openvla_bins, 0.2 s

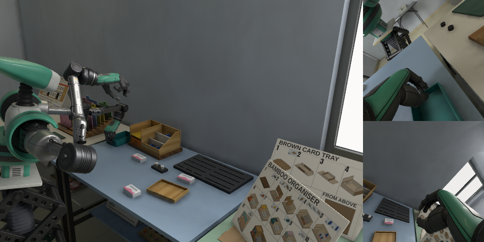R -245 -103 1334, 42 74 53, 75 -61 26, 18, tips 15 30 124, 24 63 125, 7 63 125, -10 41 66, -21 39 59. L -444 124 2069, 4 92 40, 63 -33 70, 0, tips 15 -41 124, 24 -54 126, 6 -54 125, -10 -41 64, -21 -39 57. Base. Camera 1605, 1 -94 -33

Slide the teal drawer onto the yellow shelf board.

128 128 128 128 128 128 49 128 128 128 128 128 128 128 128 128 128 128 128 128 128 128 128 128 128 128 128 128 0 128 127 127 128 129 128 128 128 128 128 128 126 129 128 127 128 128 128
